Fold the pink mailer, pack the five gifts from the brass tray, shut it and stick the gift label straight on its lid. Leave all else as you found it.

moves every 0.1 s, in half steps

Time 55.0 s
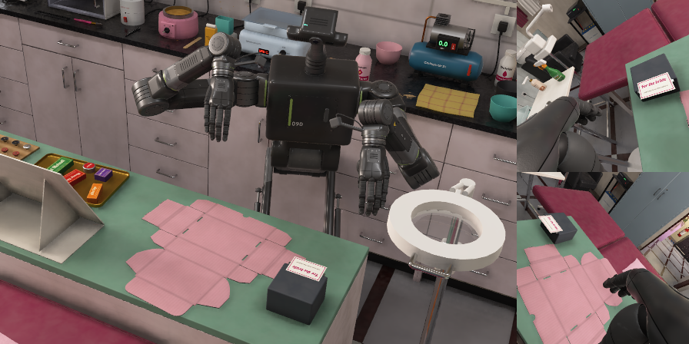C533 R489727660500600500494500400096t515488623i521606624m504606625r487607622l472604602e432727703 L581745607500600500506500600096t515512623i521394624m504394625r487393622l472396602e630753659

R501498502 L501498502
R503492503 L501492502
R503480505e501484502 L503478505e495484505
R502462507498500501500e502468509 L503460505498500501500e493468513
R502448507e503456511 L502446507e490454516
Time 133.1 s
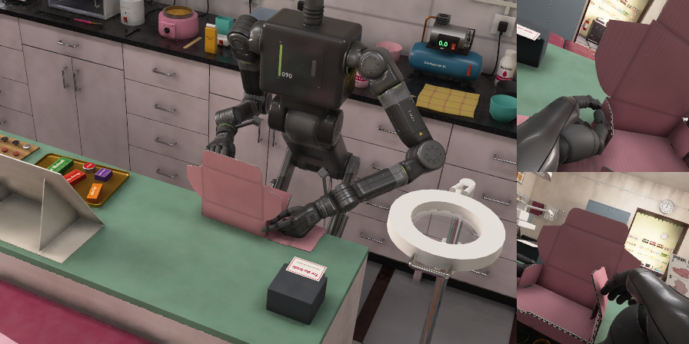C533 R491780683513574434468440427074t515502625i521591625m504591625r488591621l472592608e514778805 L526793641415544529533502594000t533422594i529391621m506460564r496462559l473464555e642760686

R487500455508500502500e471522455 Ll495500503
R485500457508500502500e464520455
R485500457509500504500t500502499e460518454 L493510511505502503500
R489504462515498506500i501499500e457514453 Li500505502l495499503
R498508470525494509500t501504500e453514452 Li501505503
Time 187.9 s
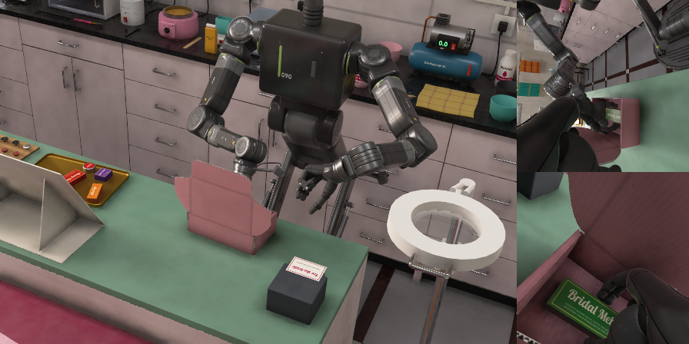C533 R499791636499600501453500412055t515511624i524581625m506581625r490541566l479539560e471760725 L546753610450583477535495406054t515488624i524419625m506418625r490460566l479461560e622730654

R481390524
R457406538e452474502
R428440553e419472526
R409468561e408480550
R398490566e415492571
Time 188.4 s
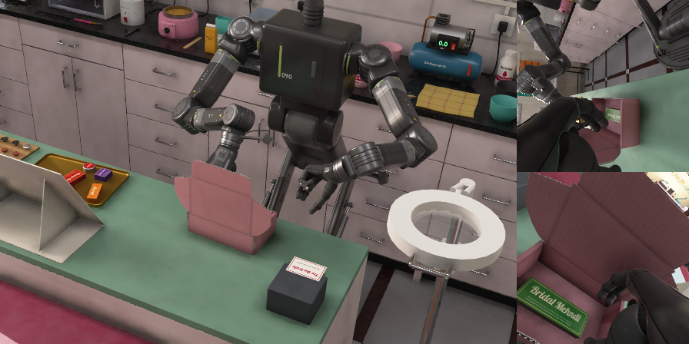C533 R487772646499600500453500412055t515511624i524581625m506581625r490541566l479539560e457754729 L546753610449583477535495406054t515488624i524419625m506418625r490460566l479461560e622731654

R398494566501504498500t500499500i500502500m500502500e430498577
R406496560500516500500e450500565
R411496553500532500500e464500550
R418498544500540500500e475498539
R417498538500540500500
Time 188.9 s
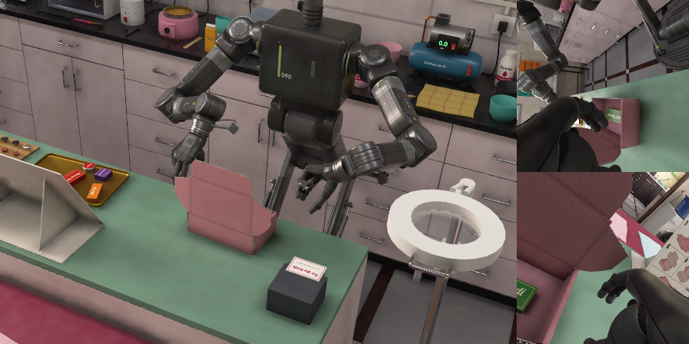C533 R463771660500600500438500422058t515511624i524583625m506583625r490541566l479539560e444754744 L546753610450583477535495406054t515488624i524419625m506418625r490460566l479461560e622731654

R414500535502540501500
R413500533502542501500
R414498529500542500500
R412498526499540502500
R412498526499540502500
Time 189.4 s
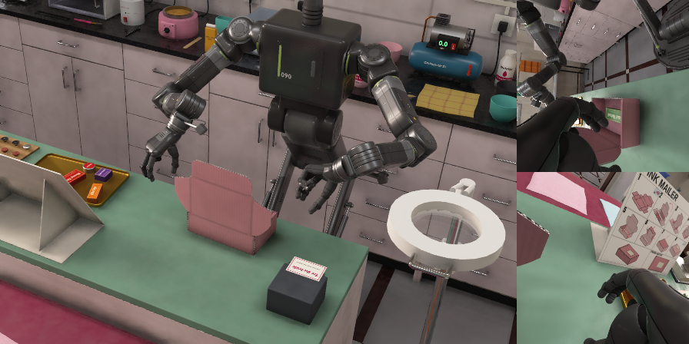C533 R441772667500600500414500449058t515511624i524583625m506583625r490541566l479539560e440753750 L546753610450583477535495406054t515488624i524419625m506418625r490460566l479461560e622730654

R412500526500540500500
R412500526500542500500e485486509
R412498526500542500500
R412496526499540502500
R414498527499540502500
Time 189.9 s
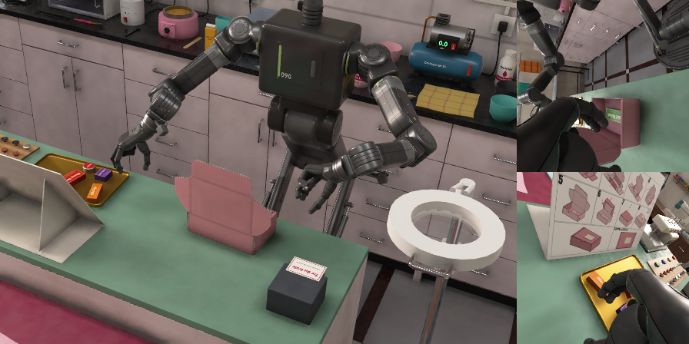C533 R419772673500600500402500482058t515511624i524583625m506583625r490541566l479539560e437750753 L546753610450583477535495406054t515488624i524419625m506418625r490460566l479461560e622730654

R414500529501540502500
R414500529500540500500
R414498527500540500500
R412498526499542502500
R415500525499540502500e489474478
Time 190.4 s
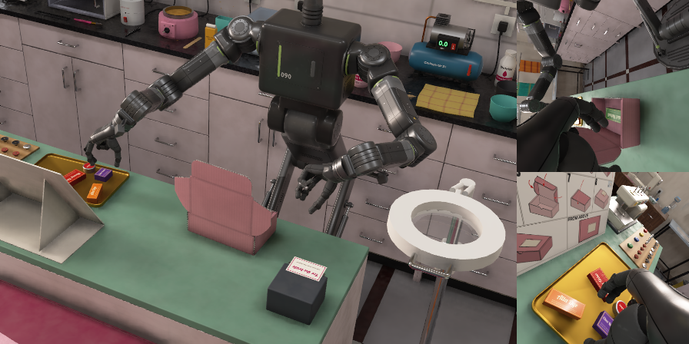C533 R396772680500600500402500518058t515510624i524583625m506583625r490541566l479539560e435747750 L546753610450583477535495406054t515488624i524419625m506418625r490460566l479461560e622730654

R414502527499540502500
R416508527500540500500
R416516529500540500500
R417528532499536502500
R423536531499528502500
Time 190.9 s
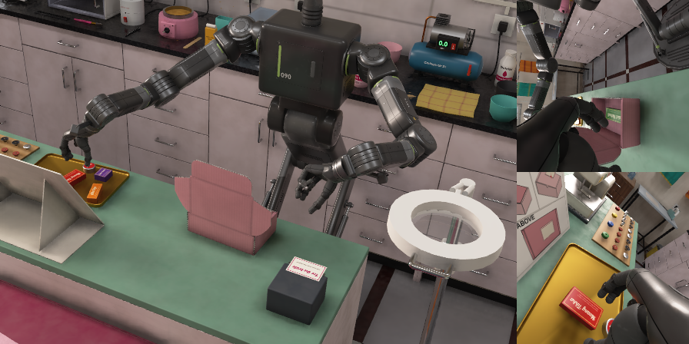C533 R374776687501600500414501550058t515510624i524583625m506583625r490541566l479539560e434739743 L546753610450583477535495406054t515488624i524419625m506418625r490460566l479461560e622731654

R451526520499516502500
R481510509
hold
hold
hold
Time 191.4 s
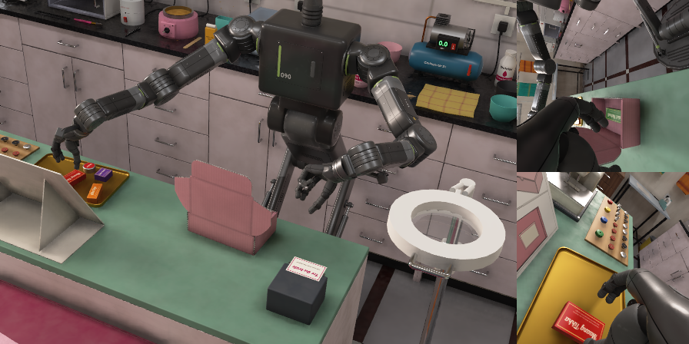C533 R368780690500600500417500556058t515510624i524583625m506583625r490541566l479539560e434737741 L546753610450583477535495406054t515488624i524419625m506418625r490460566l479461560e622731654

hold
hold
R504498499
hold
hold
hold
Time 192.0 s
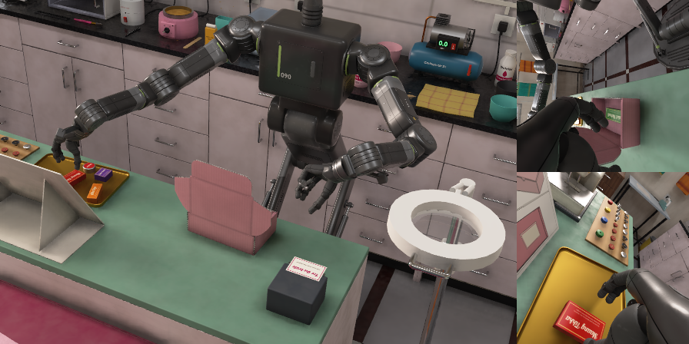C533 R368780689500600500417500556058t515510624i524583625m506583625r490541566l479539560e434737741 L546753610450583477535495406054t515488624i524419625m506418625r490460566l479461560e622731654

R503530503
R503560503
R503570503
R501554502
R503530503
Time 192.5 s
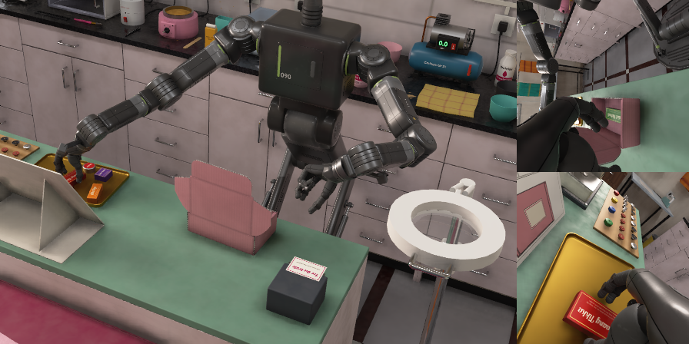C533 R368793689500600500417500556058t515510624i524583625m506583625r490541566l479539560e437741740 L546753610450583477535495406054t515488624i524419625m506418625r490460566l479461560e622731654

hold
hold
R499496502t500503500i500497500m500497500
Rt500505500i500495500m500495500
Ri500495500
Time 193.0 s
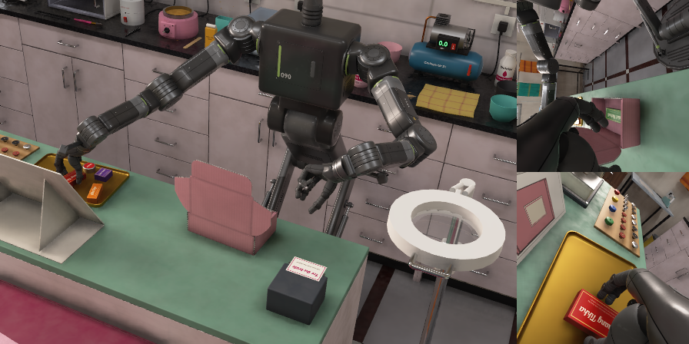C533 R368794689500600500417500556051t516514624i524580625m506580625r490541566l479539560e437741739 L546753610450583477535495406054t515488624i524419625m506418625r490460566l479461560e622731654

Rt499505500i500495500m500495500
Rt499504500i500495500m500495500
Rt500504500i500495500m500495500
Rt500504500i500495500m500495500
Rt500502500i500499500m500499500
Rt501509498i500497499m500497499r500500499l500500499
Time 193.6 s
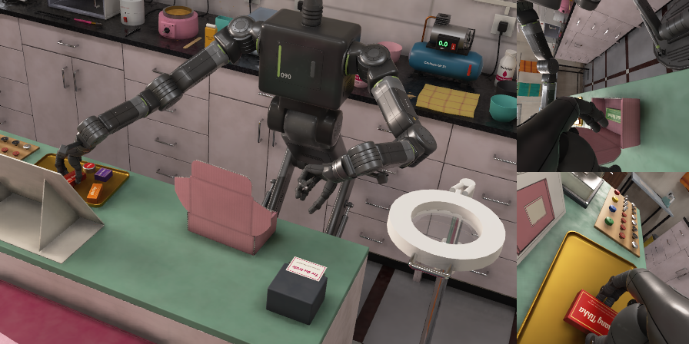C533 R368794689500600500417500556043t515517625i524574626m506574625r490541566l479539560e437741739 L546753610450583477535495406054t515488624i524419625m506418625r490460566l479461560e622731654

Rt501516497i499494499m500494498r500500497l500500497
Rt501518497i499492499m500493498l501500497
Rt501517497i499490499m500491498r500500497
Rt501517497i499490498r500500497l501501497
hold
